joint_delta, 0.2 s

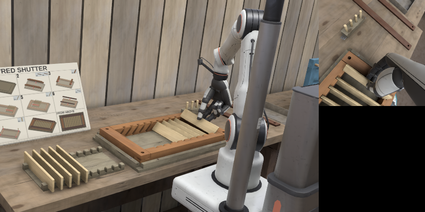R joints 38 16 107 -17 66 34, 485 -259 84, 1 60 -80, 2 -80 -60, 3, tips 21 54 177, 34 79 178, 9 78 179, -15 61 80, -31 59 73. Torso joints 465. Base. Camera -679 1062 725, 70 -63 -33, -64 -76 11

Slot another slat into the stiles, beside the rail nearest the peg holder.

R500500500500501499497t500505498i500498499m500497498r500501500l501500500 B500500500
